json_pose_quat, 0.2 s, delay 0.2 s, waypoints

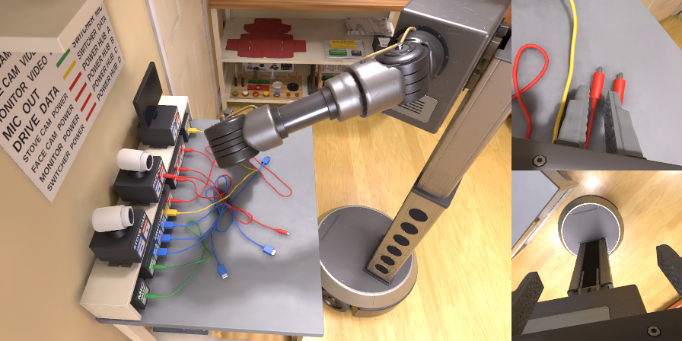R 293 -119 512, 0 0 -100, 0 -100 0, 110. L 543 287 35, 64 -13 -76, -20 -98 0, 16. Base. Camera -53 916 924, 39 -50 -78, -80 -60 -1
{"right": {"position": [0.293, -0.119, 0.512], "rotation": [0.001, -1.000, 0.000, -0.001], "gripper": 0.110}, "left": {"position": [0.543, 0.287, 0.035], "rotation": [0.035, 0.932, -0.097, 0.348], "gripper": 0.016}, "base": [0.000, 0.000, 0.000]}

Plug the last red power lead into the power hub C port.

{"right": {"position": [0.294, -0.120, 0.512], "rotation": [0.001, -1.000, 0.000, 0.000]}, "left": {"position": [0.557, 0.284, 0.019], "rotation": [0.036, 0.931, -0.095, 0.349]}, "base": [0.000, 0.000, -0.001]}
